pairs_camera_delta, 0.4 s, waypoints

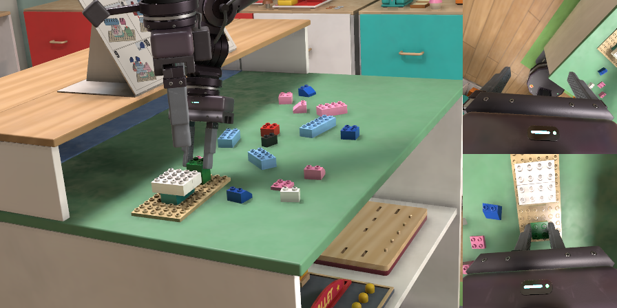R -61 14 1409, -7 100 2, -90 -8 43, 30. L -63 -40 956, 8 94 33, -8 -33 94, 110. Base. Camera 519, -8 -94 -33

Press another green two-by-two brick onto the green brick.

R: position x=+1 y=+0 z=+0 rotation rx=-0.1 ry=+0.1 rz=+0.0 grip=+10 | L: position x=+0 y=-1 z=+0 | base forward=+0 left=+0 turn_left=+0.0
